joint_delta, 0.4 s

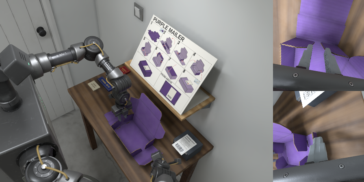R joints 75 49 -114 101 -14 -12 -48, 559 -216 78, 42 51 -75, 8 -84 -54, 0. L joints 86 12 -116 92 -64 -5 85, 497 110 74, 0 0 -100, 100 9 0, 28. Torso joints 816. Base. Camera 181 -644 1212, 32 59 -74, 88 -48 0

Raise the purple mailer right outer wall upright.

R533459504594484337554515 L495500498495505499494501 T499 B500500500
